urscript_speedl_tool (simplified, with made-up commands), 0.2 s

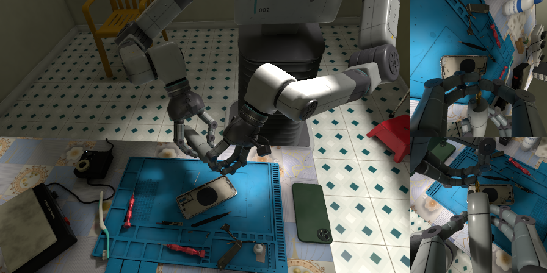R -53 526 450, 28 83 -48, -87 0 -50, 33, tips 0 -25 145, 12 25 146, -12 25 146. L -11 531 375, -52 78 -35, -68 -63 -38, 0, tips 0 9 129, 12 -7 131, -12 -5 130. Camera 632, -6 73 68, 100 8 0

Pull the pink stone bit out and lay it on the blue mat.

right: speedl(in_tool([0.000, 0.000, 0.000, 0.00, 0.00, 0.00]), a=5)
right: rq_move(219)
right: set_thumb([0.000, 0.000, 0.000])
right: set_index([0.000, 0.000, 0.000])
right: set_middle([0.000, 0.000, 0.000])
left: speedl(in_tool([0.046, 0.001, 0.000, 0.00, 0.00, 0.00]), a=5)
left: rq_move(255)
left: set_thumb([0.000, 0.000, 0.000])
left: set_index([0.000, 0.000, 0.000])
left: set_middle([0.000, 0.000, 0.000])
